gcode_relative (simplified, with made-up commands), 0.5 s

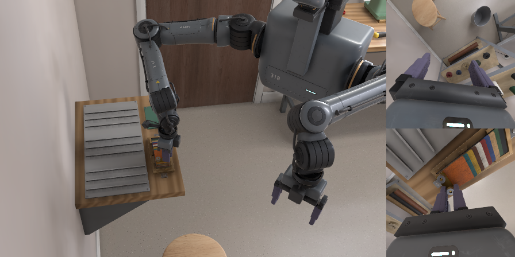R 388 -319 63, 0 0 -100, -94 -34 0, 17. L 584 219 412, 0 0 -100, 0 100 0, 94. Base. Camera 1282 328 1331, -60 -37 -71, -56 83 5

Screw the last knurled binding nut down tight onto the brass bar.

T1 G91 G1 X1.1 Y0.2 Z-0.3 A-0.1 B0.0 C-63.4 S13.4
